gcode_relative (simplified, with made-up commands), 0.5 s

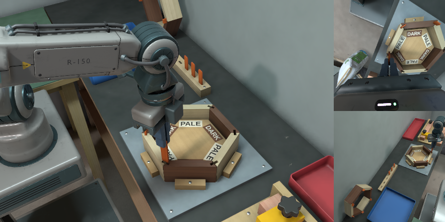R 321 -315 138, 0 0 -100, 90 44 0, 4. Camera 117 -742 654, 34 65 -68, 86 -51 -7

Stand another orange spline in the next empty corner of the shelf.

G91 G1 X0.0 Y-0.2 Z-12.5 A0.0 B0.0 C0.0 S0.0
